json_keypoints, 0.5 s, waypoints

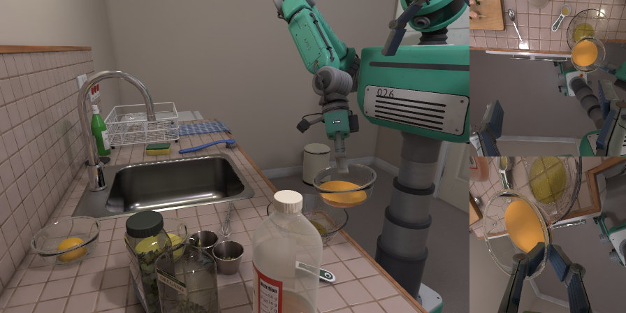R 424 64 1043, 22 46 -86, -69 -55 -47, 6. L 485 253 1302, 0 0 -100, 0 -100 0, 116. Base. Camera 953 514 1327, -45 -82 -35, -87 49 -3
{"right": {"points": [397.5, 8.7, 1146.8, 432.9, 70.5, 1049.4, 415.1, 56.5, 1037.4]}, "left": {"points": [485.6, 253.2, 1422.3, 485.4, 185.1, 1302.4, 485.4, 321.1, 1302.2]}, "base": [0.0, 0.0, 0.000]}

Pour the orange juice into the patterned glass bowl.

{"right": {"points": [405.8, 4.5, 1151.6, 432.9, 68.3, 1053.1, 418.3, 57.6, 1044.3]}, "left": {"points": [485.3, 253.4, 1422.2, 485.2, 185.3, 1302.3, 485.2, 321.3, 1302.2]}, "base": [0.1, 0.1, 0.000]}
